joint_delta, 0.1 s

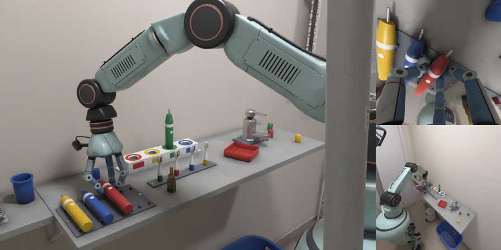R joints -29 47 72 3 63 117, 477 300 32, -20 1 -98, 0 -100 -1, 19, tips 0 -27 146, 9 10 141, -8 9 141. Torso joints 277. Base. Camera -253 635 466, 73 -60 -31, -63 -78 1

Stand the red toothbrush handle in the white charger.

R503453549503457485485t500523490i498484495m501485496 B500500500
